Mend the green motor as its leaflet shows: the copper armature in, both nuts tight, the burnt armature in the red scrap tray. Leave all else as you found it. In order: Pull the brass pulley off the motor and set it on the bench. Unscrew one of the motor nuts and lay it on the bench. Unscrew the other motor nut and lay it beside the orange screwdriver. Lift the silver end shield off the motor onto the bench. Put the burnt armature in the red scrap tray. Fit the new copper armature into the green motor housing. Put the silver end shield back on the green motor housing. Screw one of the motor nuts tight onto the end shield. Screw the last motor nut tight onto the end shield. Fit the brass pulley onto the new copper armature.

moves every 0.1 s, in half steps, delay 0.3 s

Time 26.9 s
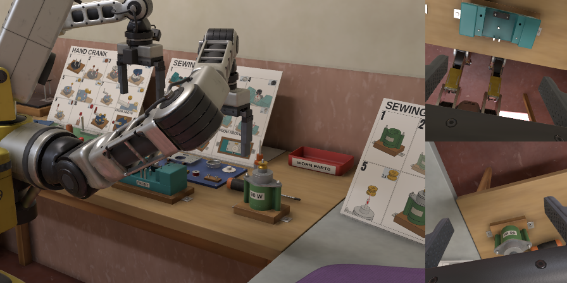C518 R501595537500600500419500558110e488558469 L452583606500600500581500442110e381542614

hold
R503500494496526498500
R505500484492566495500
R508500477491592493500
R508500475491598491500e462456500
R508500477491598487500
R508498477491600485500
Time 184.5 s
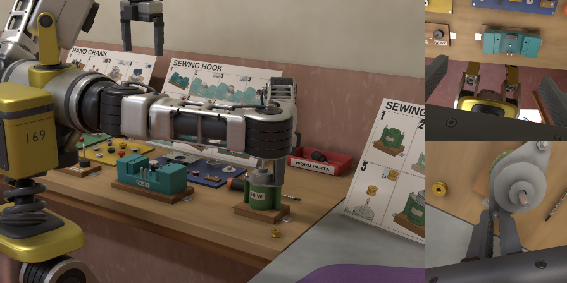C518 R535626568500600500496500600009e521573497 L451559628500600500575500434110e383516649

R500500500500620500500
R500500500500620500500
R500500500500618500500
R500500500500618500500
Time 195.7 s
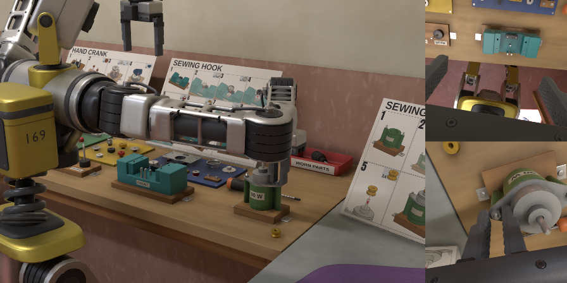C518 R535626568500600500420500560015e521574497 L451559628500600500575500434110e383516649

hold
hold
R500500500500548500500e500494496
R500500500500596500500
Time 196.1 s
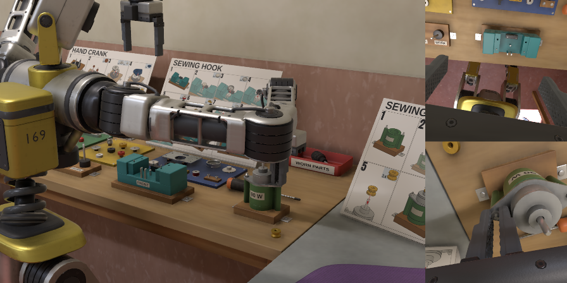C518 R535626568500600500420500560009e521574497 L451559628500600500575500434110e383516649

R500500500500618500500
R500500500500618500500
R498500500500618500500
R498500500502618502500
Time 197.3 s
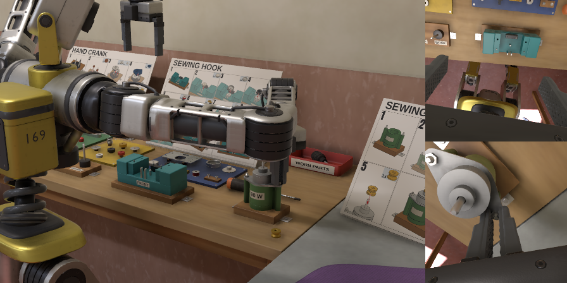C518 R535626568500600500595500530009e521574497 L451559628500600500575500434110e383516649

R500500502500618500500
R502500502500620500500
R502500502500620500500e502492500
R502500502500618500500
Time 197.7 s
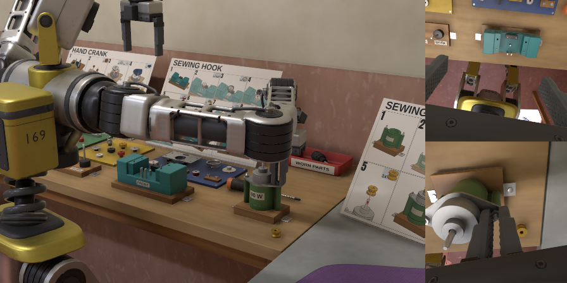C518 R535626568500600500584500446009e521574497 L451559628500600500575500434110e383516649

R502500500500618498500
R502500500500620498500
R502500500500620500500
R502500500500618500500
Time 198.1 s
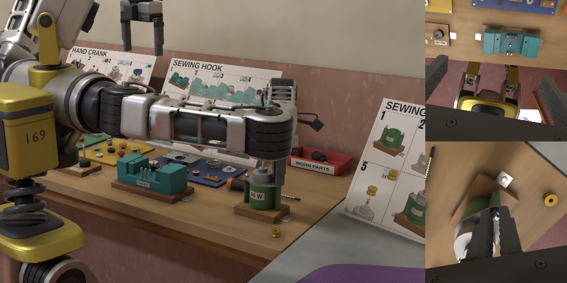C518 R535626568499600500513500401009e521574497 L451559628500600500575500434110e383516649

R502500500500618500500
R502500500500612500510
R502500500500572500506
hold
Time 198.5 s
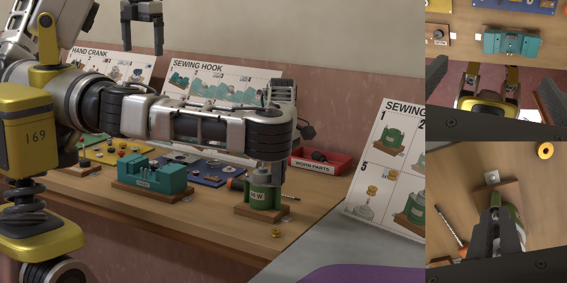C518 R535626568500600500433500426009e521574497 L451559628500600500575500434110e383516649

R498500500500504500500
R498500500500496500500
R500496498500472500500
R502490498500444500500
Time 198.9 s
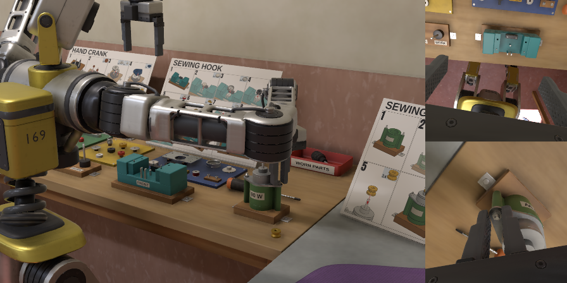C518 R535626568500600500408500461015e521574497 L451559628500600500575500434110e383516649

R502490498500414500500
R502496498500392500500e502490500
R502500498500382500500
R502498500500380498500
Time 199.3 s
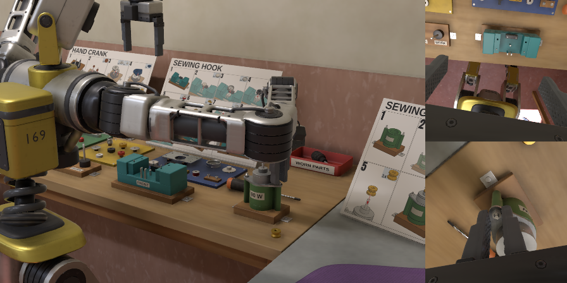C518 R535625568500600500422500437015e521574497 L451559628500600500575500434110e383516649

R498500500500378498500
R498500500500378500500
R500500500500378500500
R502500500500378500500
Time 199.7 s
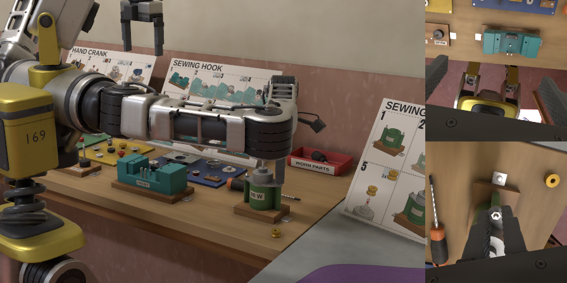C518 R535624568500600500497500400015e521573497 L451559628500600500575500434110e383516649

R500500500500378498500
R500500500500378500500
R500500500500380500500
R500500500500380500500e502494502
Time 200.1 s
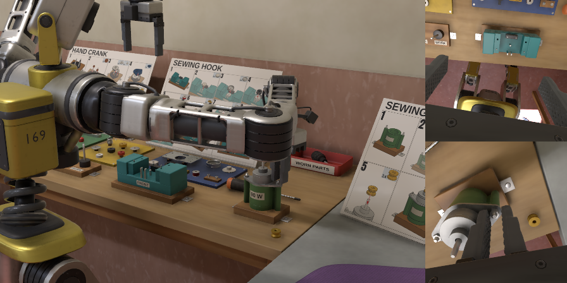C518 R535624568500600500576500436015e521574497 L451559628500600500575500434110e383516649

R500500500500378500500
R500500500500378500500
R500500500500378500500
R500500500500378500500
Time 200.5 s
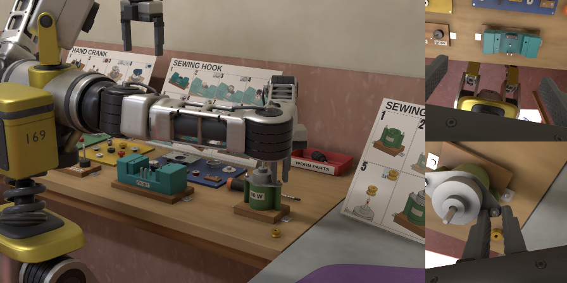C518 R535625568500600500598500519015e521574497 L451559628500600500575500434110e383516649

R500500500500378500500
R500500500500380500500
R500500500500380500500
R500500500500378500500e500494496
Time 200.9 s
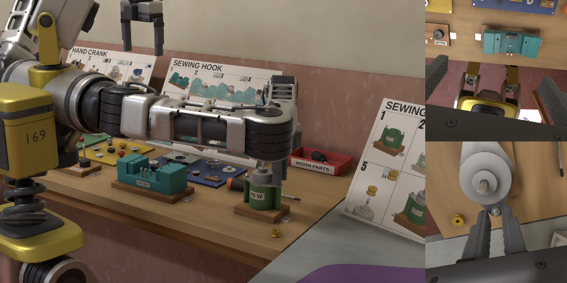C518 R535625568500600500547500588015e521574497 L451559628500600500575500434110e383516649

R498502502500378500500
R498502502500386500500
R498506502500418500500
R498508500500454500500
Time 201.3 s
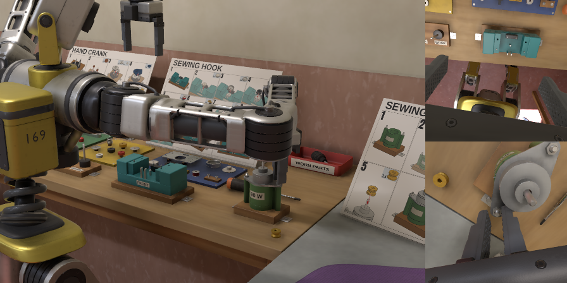C518 R535625568500600500461500592015e521574497 L451559628500600500575500434110e383516649

R500508500500480500500
R500504500500494500485
hold
hold
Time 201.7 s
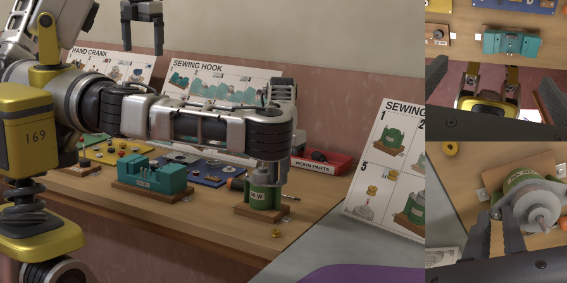C518 R535626568500600500420500560015e521574497 L451559628500600500575500434110e383516649

hold
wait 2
R500500500500546500500
R500500500500592500500
R500500500500612500500
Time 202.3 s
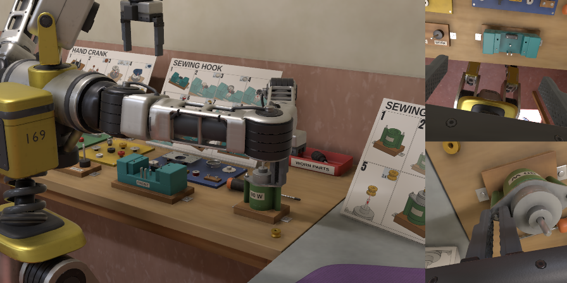C518 R535626568500600500420500560009e521574497 L451559628500600500575500434110e383516649

R500500500500612500500
R500500500500612500500
R500500500502614500500e500494498
R500500500502614500500
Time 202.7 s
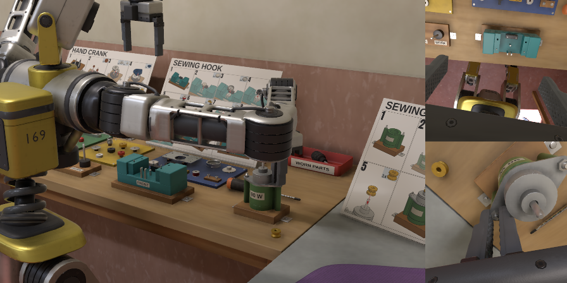C518 R535626568500600500461500592009e521574497 L451559628500600500575500434110e383516649

R500500500500612500500
R500500500500612500500
R500500500500614500500
R500500500500614500500
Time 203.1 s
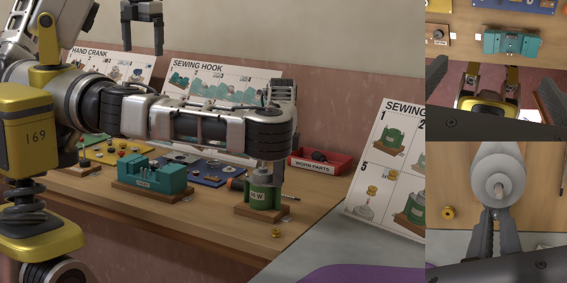C518 R535626568500600500542500591009e521574497 L451559628500600500575500434110e383516649

R500500502500612500500
R500500502502612500500
R500500502502612500500e500494498
R500500500500612500500
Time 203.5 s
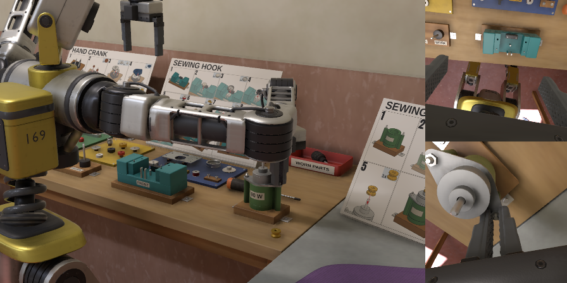C518 R535626568500600500595500530009e521574497 L451559628500600500575500434110e383516649

R500500500500614500500
R500500500500614500500
R500500500500612500500
R500500500500612500500
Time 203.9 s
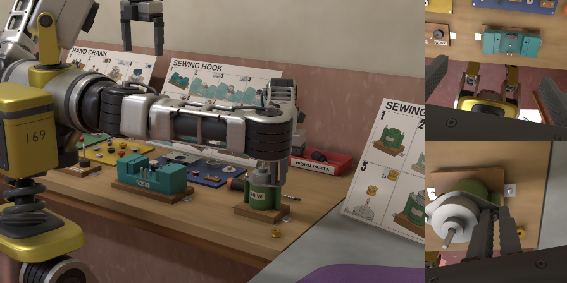C518 R535626568500600500587500451009e521574497 L451559628500600500575500434110e383516649

R502500500500612500500
R502500500500614500500
R502500500500614500500
R500500500500612500500e502494502
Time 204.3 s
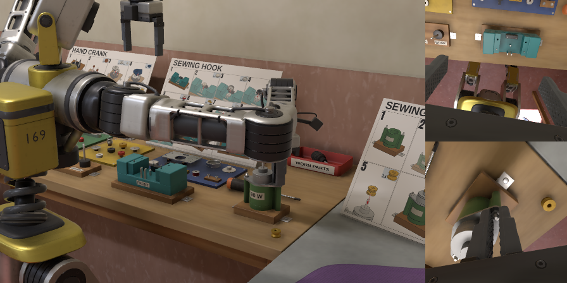C518 R535626568500600500523500403009e521574497 L451559628500600500575500434110e383516649

R500500500500610500500
R500500500500596500500
R500500500500576500510
R500500500500544500505
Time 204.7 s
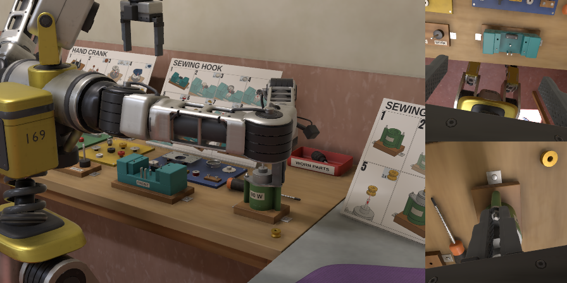C518 R535626568500600500444500417009e521574497 L451559628500600500575500434110e383516649

hold
hold
hold
hold
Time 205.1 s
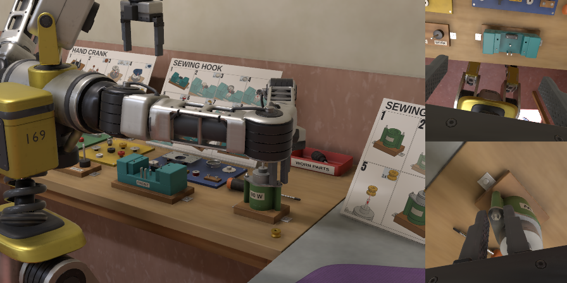C518 R535626568500600500409500458019e521574497 L451559628500600500575500434110e383516649

R500478500
R499460492500494500507
R494476453500456500500
R488512412500416500508
R486550398500396500500
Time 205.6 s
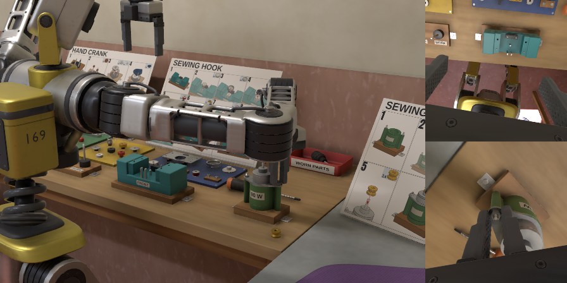C518 R535625568500600500409500459015e521574497 L451559628500600500575500434110e383516649

R487576408500394500505
R490586439500404500500
R495578465500424500500
R499548486500456500500
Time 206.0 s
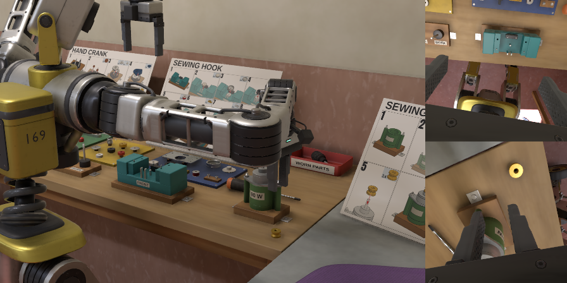C518 R533626553500600500440501420030e513572483 L451559628500600500575500434110e383516649

R500516496
hold
R500498500498500500500
hold
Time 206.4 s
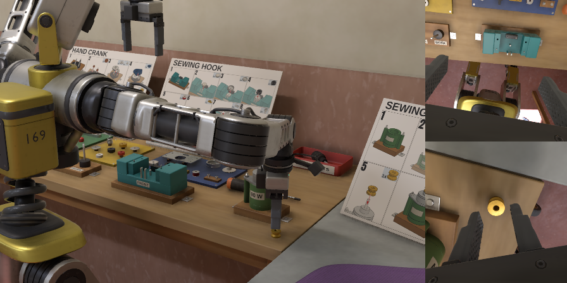C518 R531641544500600501490501400035e508570477 L451559628500600500575500434110e383516649

R500500500500500500500
hold
R500504500
R500522502
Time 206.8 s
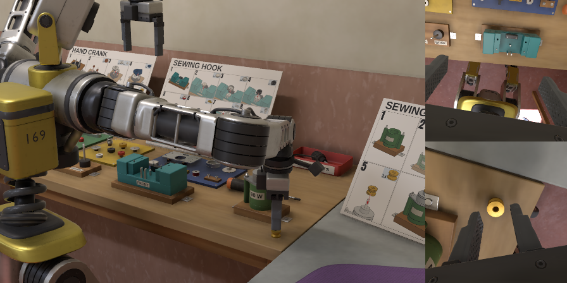C518 R531641544500600500491500400035e509571477 L451559628500600500575500434110e383516649

R502540502
R502534500
R500516500
hold
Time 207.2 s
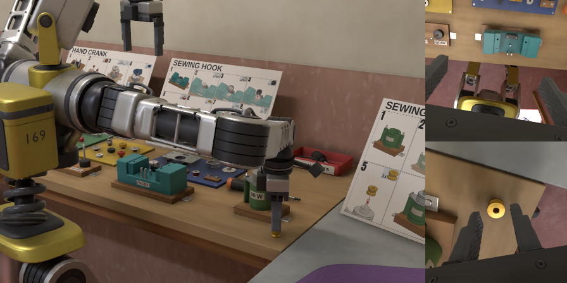C518 R531643544500600500491500400035e509571478 L451559628500600500575500434110e383516649

hold
R500500500500500500466
hold
hold
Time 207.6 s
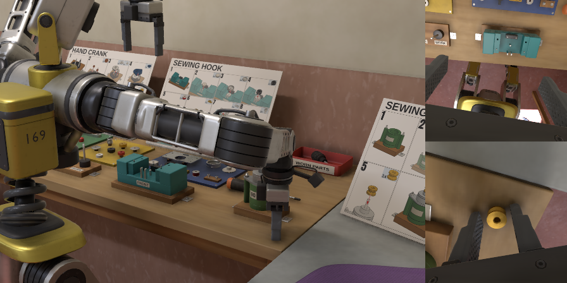C518 R531648544500600500491500400035e510571479 L451559628500600500575500434110e383516649

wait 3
R500496500
R500488500500496500500
R500458504500478500500
R497428512500456500500
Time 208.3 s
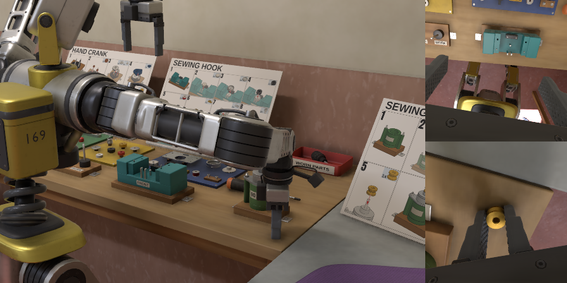C518 R531648544500600500491500400021e510571479 L451559628500600500575500434110e383516649

R495406528500442500500
R492402541500434500500
R489406557500430500500
R485412569500430500500
